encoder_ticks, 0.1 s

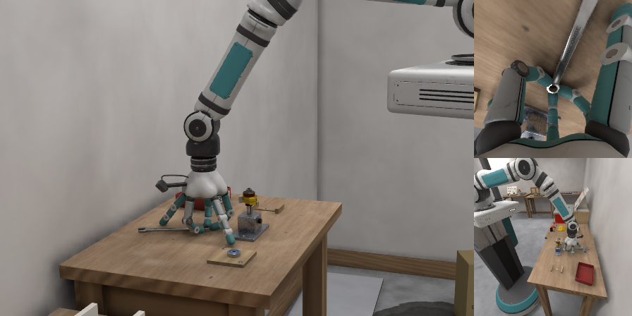R joints -26 70 78 0 32 118, 591 265 1, 0 0 -100, -3 -100 0, 17, tips 0 -16 132, 108 -35 134, 9 13 132, -10 13 132, -110 -36 132. Torso joints 876. Base. Camera -380 1311 498, 62 -75 -22, -77 -64 -2
1747,2843,2940,2050,2406,3389,17,0,-16,132,108,-35,134,9,13,132,-10,13,132,-110,-36,132,876,0,0,2048

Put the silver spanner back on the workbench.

1747,2841,2942,2050,2408,3389,18,0,-16,132,108,-36,134,10,14,131,-11,14,131,-110,-36,132,876,0,0,2048
